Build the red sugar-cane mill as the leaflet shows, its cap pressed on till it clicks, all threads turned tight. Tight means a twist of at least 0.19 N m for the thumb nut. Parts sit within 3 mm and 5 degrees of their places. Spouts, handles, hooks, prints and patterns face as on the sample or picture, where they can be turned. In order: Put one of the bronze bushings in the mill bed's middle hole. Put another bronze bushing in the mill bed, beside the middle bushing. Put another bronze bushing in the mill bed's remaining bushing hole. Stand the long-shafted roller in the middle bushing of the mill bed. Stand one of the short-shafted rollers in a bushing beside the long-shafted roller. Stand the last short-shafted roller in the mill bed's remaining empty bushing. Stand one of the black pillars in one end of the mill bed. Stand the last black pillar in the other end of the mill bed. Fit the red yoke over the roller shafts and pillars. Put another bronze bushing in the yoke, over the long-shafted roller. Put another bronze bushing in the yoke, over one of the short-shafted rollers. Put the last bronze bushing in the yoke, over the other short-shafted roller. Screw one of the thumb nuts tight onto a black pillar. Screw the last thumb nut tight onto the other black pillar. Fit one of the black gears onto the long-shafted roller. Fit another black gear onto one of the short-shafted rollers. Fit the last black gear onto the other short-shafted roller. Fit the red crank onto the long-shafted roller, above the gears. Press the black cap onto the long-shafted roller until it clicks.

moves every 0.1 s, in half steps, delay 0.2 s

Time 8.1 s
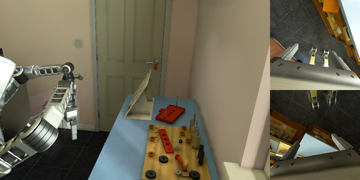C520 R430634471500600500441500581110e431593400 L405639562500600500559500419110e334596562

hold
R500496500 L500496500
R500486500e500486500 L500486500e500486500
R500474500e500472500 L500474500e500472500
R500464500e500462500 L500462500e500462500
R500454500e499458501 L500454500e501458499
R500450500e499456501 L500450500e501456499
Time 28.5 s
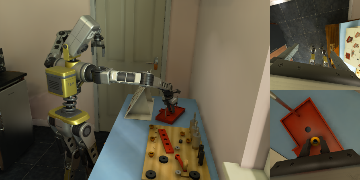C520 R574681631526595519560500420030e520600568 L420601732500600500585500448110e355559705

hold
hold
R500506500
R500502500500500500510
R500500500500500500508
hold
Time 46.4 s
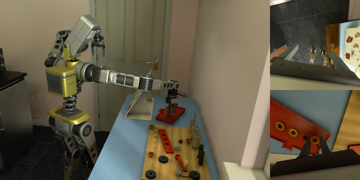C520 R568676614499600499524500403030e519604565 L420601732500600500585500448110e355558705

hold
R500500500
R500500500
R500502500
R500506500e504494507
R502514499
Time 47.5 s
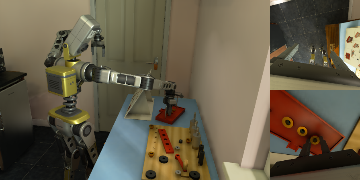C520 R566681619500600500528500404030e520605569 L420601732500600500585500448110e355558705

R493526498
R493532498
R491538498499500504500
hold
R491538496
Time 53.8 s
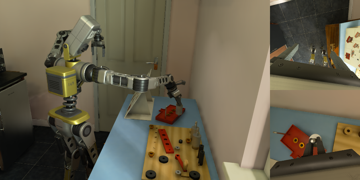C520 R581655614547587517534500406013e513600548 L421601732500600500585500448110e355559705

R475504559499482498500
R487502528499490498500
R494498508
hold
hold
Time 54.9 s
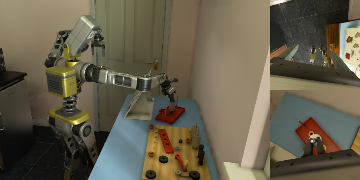C520 R574658630543587525550500413013e516601554 L420601732500600500585500448110e355559705

R498506501
R498504501
R500506500
R500506500
R498506501
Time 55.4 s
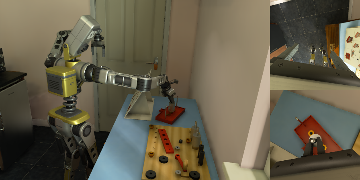C520 R574661630542587525550501413013e516602554 L421601732500600500585500448110e355559705

R498504501
R500504500
R500506500
hold
R498502501
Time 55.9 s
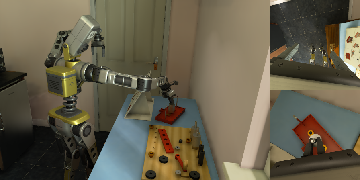C520 R574663630542587525550501413013e516602555 L420601732500600500585500448110e355559705

hold
hold
R500500500
R500500500500500500513
hold
hold
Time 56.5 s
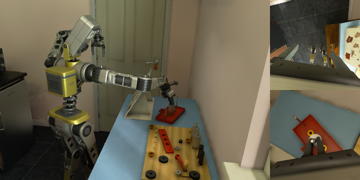C520 R574663630543587525550500413025e516602554 L420601732500600500585500448110e355559705

hold
R500496500
R500474500
R497452497
R476448473501504502500
R460456447501508502503
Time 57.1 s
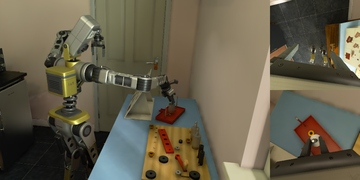C520 R573658630542587525550501413026e515601553 L420601732500600500585500448110e355559705

R474468422501516502500
R502480408499524502500
R525492404499528502500
R538496404499526502500
R541496406499526504500
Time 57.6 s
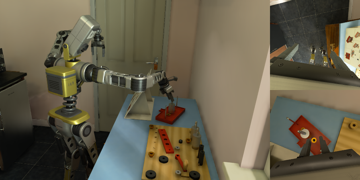C520 R571650609545588517534501406029e507596539 L420601732500600500585500448110e355559705

R541496406499526504500e482498478
R541498406499526502500e485504481
R541496406499526502500
R540496404499526502500
R540496404499526502500
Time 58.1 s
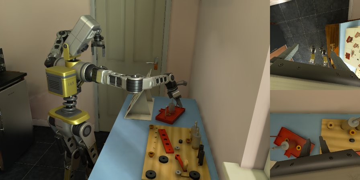C520 R582649583545589506510501401029e502596534 L420601732500600500585500448110e355558705

R541496406498526501500
R539498406499526502500
R537506407501526502500
R534514414501526502500
R527520430498520501500
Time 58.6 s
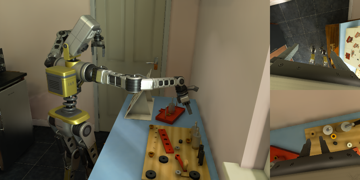C520 R592649557542591495485501401029e502595534 L420601732500600500585500448110e355559705

R516522452498512501500
R508512475
R502504493
hold
hold
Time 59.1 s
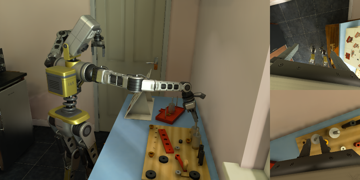C520 R597653545541591490475501403029e504596536 L420601732500600500585500448110e355559705

R500514500
R498530501498502501500
R501536502
R501536502
R500532500
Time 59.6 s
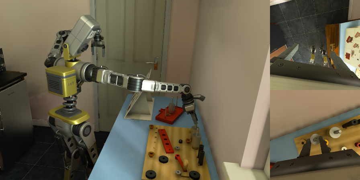C520 R597658546541591489474500403029e505596537 L420601732500600500585500448110e355559705

R500528500
R500516500
hold
hold
R500500500499500498471
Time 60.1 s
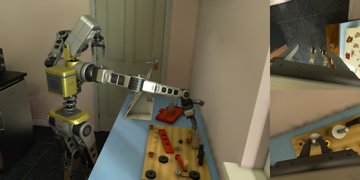C520 R597664546541591489474500403029e506596538 L420601732500600500585500448110e355559705

R500500500
R499500498500500500500
hold
hold
hold
R499474502e494502493
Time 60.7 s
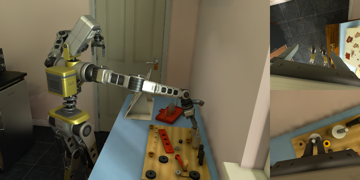C520 R597664546541590489474500403013e505596538 L420601732500600500585500448110e355559705

R495448512e491502488
R485438544500498500500
R473438576502496499500
R466442588499494498500
R464444587499494498500
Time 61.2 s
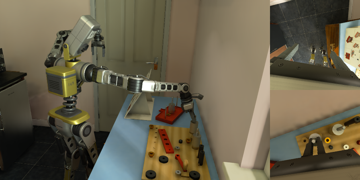C520 R593653554541591489475499403013e504596535 L420601732500600500585500448110e355559705

R462446587502496499500
R464446589502496499500
R465446591500494500500
R467446590500494500500
R469446591502494499500
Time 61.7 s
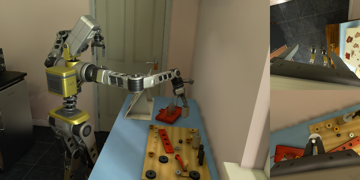C520 R584639578541591491480499402013e505595537 L421601732500600500585500448110e355559705

R473444590
R474446592500496500500
R475448592
R477448591501498498500
R479446591501498498500
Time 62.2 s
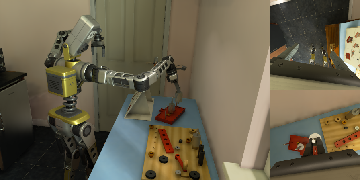C520 R576625603541591492484499401013e514598551 L421601732500600500585500448110e355559705

R482446592e530494585 Le500500500
R485448595500498500500e522486589
R487454597
R491472596500496500500
R501514581
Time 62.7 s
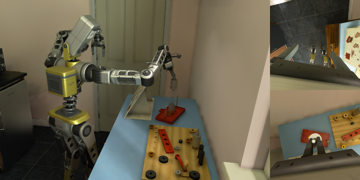C520 R571611629541591493485499401013e522596575 L420601732500600500585500448110e355559705

R512558557501498498500
R518588528
R521600509
R520604497
R519602495
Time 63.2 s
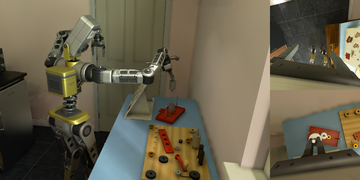C520 R575627642542591494487500401013e522601584 L421601732500600500585500448110e355559705

R519600495
R519596493
R515578494
R511554495
R504526499
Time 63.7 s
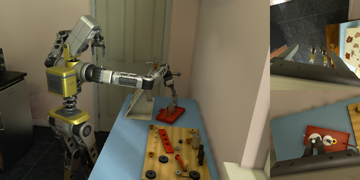C520 R580654641542591494487500401013e522609582 L421601732500600500585500448110e355559705

hold
hold
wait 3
R500494500
hold
hold
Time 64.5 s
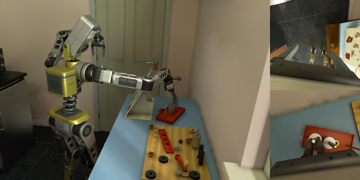C520 R581658641542591494487500401013e521610582 L421601732500600500585500448110e355559705

hold
R495496497
R493498496
R492502494
R495504495500500500500
R497504497
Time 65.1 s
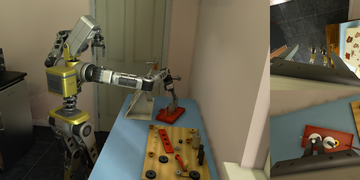C520 R580658641542591494487500401013e521610581 L420601732500600500585500448110e355559705

R498506499
R498506501
R500508500
R500508500
R500506500
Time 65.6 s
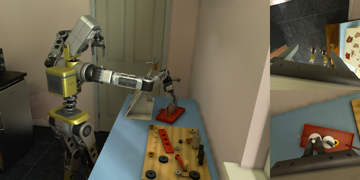C520 R579661640542591494487500401013e521611580 L420601732500600500585500448110e355559705

R500506500
R500506500
R499506498
hold
hold
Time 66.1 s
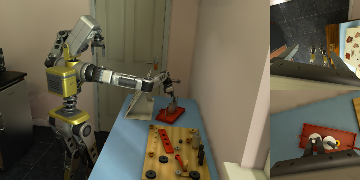C520 R580664640542591494487500401013e521612580 L420601732500600500585500448110e355559705

R498500501
R500500500500500500513
hold
R500494500
R498472501
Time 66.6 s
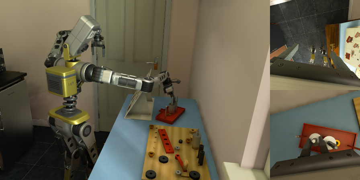C520 R580664640542591495487500401026e521612580 L420601732500600500585500448110e355559705

R499446498
R502422485
R505414465500500500503
R509436433
R510468408500498500500
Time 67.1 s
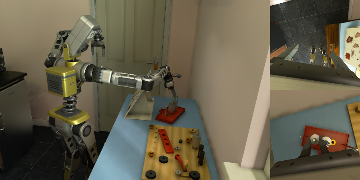C520 R580648636542591495487500401029e521607577 L420601732500600500585500448110e355559705

R513492395
R515504394498498501500
R515508394
R513508395500498500500
R512508393
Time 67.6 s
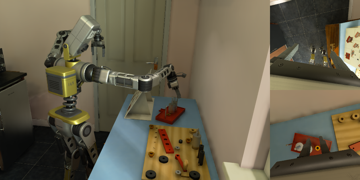C520 R583645609542590495489500401029e516601555 L420601732500600500585500448110e355559705

R514508392
R515510394501498502500e465476447
R513508395e464484452
R512508393
R514508392500498500500
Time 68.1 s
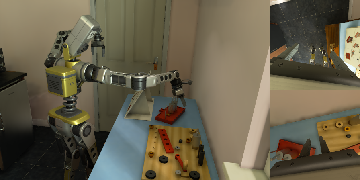C520 R587647580542591496490500400029e506594539 L420601732500600500585500448110e355559705

R514508392
R515508394
R513508395
R513510395498498501500
R513510395
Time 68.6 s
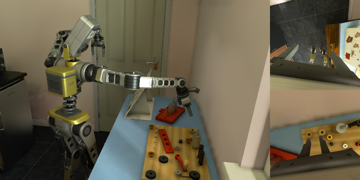C520 R591649550542591497491500400029e499591531 L420601732500600500585500448110e355559705

R514512399499498498500
R510510416
R508508440
R504506470
R502502491
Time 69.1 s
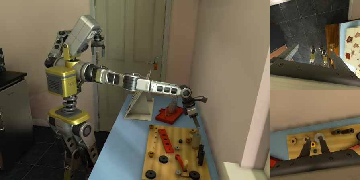C520 R594652526542590497493500400029e499593531 L420601732500600500585500448110e355559705

hold
hold
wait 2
R501502502
hold
hold
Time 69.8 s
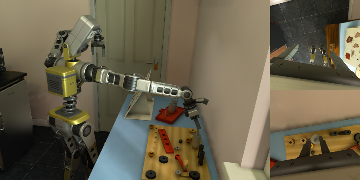C520 R594653525543590497493500400029e499593531 L420601732500600500585500448110e355559705

hold
R499516498
R498532499501500502500e502516501
R498536501
R500536500
R500534500
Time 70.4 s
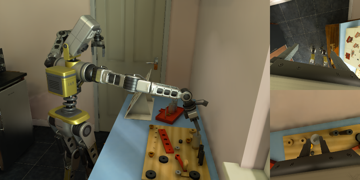C520 R594657525542591497493500400029e500595532 L420601732500600500585500448110e355559705

R500528500
R500516500
hold
R498500501
R498500501500500500471
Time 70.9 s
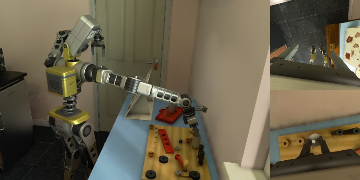C520 R594664525542591497493500400029e501597533 L420601732500600500585500448110e355559705

R499500498
hold
hold
hold
hold
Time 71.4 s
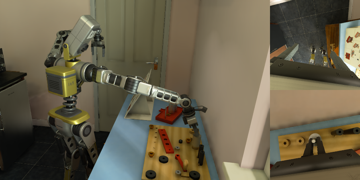C520 R594664525542591497493500400013e501597532 L420601732500600500585500448110e355559705

R501474502
R499452511500498500500
R490454546499492498500
R482468586499486498500
R481482603500482500500
R482492602502480499500e497496497
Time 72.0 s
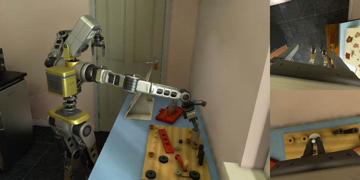C520 R592656534542591499498499400013e498593530 L420601732500600500585500448110e355559705

R481496603502480499500e500500500
R479496603502482499500e503500503
R474496602502482499500
R472496601500482500500
R467496600500482500500
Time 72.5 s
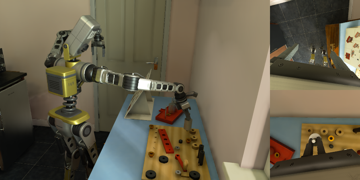C520 R586656563541591507516500401013e498592531 L421601732500600500585500448110e355559705

R465496601502482499500
R465496599502484499500
R462496597500484500500
R461496598500482500500
R458498597502482499500
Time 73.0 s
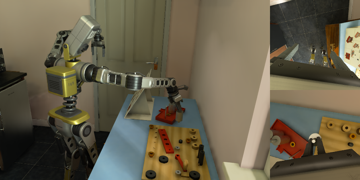C520 R577656590539591513532500405013e503593535 L421601732500600500585500448110e355559705

R460500596502484499500
R463502591500484500500
R471504576500486500500
R482504555502490499500
R491500527
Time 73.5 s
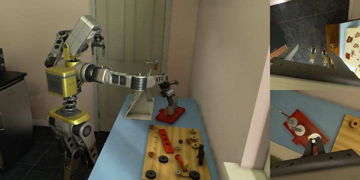C520 R567657615537591519546500411013e510597543 L421601732500600500585500448110e355559705

R496496507
hold
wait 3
R500498500499500498500
R503500503
R504504507
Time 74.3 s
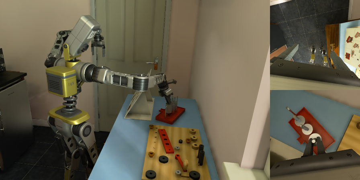C520 R566658618537591520548501412013e511598545 L421601732500600500585500448110e355559705

R503504503
R500506500
R499506498
R500506500
R500508500
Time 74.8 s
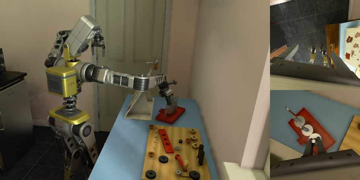C520 R567660619537591520548500412013e511598546 L420601732500600500585500448110e355559705

R500506500
R500506500499500498500
R500506500
R500506500
R499504498
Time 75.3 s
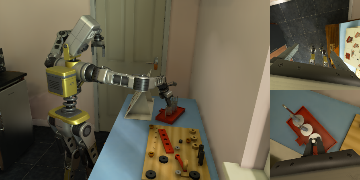C520 R567663619537591520548500412013e512599547 L420601732500600500585500448110e355559705

R499502498
hold
hold
R499500498
R500500500500500500513
hold
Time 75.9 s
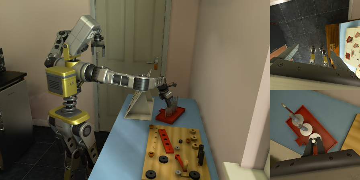C520 R567664619537591520548500412013e512599547 L420601732500600500585500448110e355559705

hold
hold
R498496501
R499472498
R502444493499502498500
R508428469499508498500
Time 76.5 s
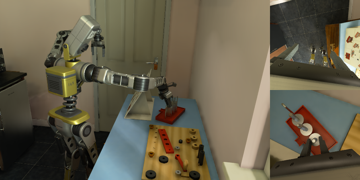C520 R567661619537591520548500412026e512598546 L420601732500600500585500448110e355559705

R515424440499514498500e477488463
R521436418499520498500
R524454406500524500512
R526476398499526498500
R527490393499526498500
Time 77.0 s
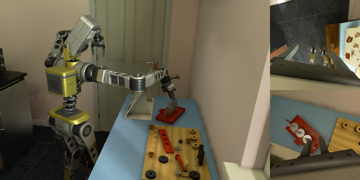C520 R571644602541590514534499406038e505595537 L420601732500600500585500448110e355559705

R526500391499526498500
R526502391501528496500
R526502391499528496500
R526502391499526498500e476500480
R526502391499526498500
